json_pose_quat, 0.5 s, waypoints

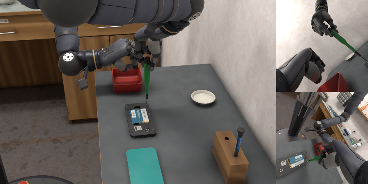R 476 -38 1021, 2 6 -100, -77 63 3, 1, tips 15 37 124, 15 61 125, 7 45 63, -10 43 56, -22 42 51. L 464 78 961, 83 26 -49, -51 2 -86, 0, tips 21 -44 81, 17 -48 124, 6 -44 74, -10 -40 66, -23 -38 60. Base. Camera 509 -868 1489, -6 83 -56, 100 7 -1
{"right": {"position": [0.476, -0.038, 1.021], "rotation": [0.023, -0.429, 0.903, 0.025], "gripper": 0.001, "thumb": [0.015, 0.037, 0.124], "index": [0.015, 0.061, 0.125], "middle": [0.007, 0.045, 0.063], "ring": [-0.010, 0.043, 0.056], "little": [-0.022, 0.042, 0.051]}, "left": {"position": [0.464, 0.078, 0.961], "rotation": [0.430, -0.649, 0.570, -0.264], "gripper": 0.000, "thumb": [0.021, -0.044, 0.081], "index": [0.017, -0.048, 0.124], "middle": [0.006, -0.044, 0.074], "ring": [-0.010, -0.040, 0.066], "little": [-0.023, -0.038, 0.060]}, "base": [0.000, 0.000, 0.000]}

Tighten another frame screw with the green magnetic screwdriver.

{"right": {"position": [0.475, -0.039, 1.019], "rotation": [0.027, -0.317, 0.948, 0.025], "gripper": 0.000, "thumb": [0.018, 0.054, 0.118], "index": [0.018, 0.043, 0.118], "ring": [-0.010, 0.042, 0.056], "little": [-0.021, 0.041, 0.051]}, "left": {"position": [0.465, 0.077, 0.961], "index": [0.017, -0.048, 0.125], "middle": [0.006, -0.044, 0.075]}}
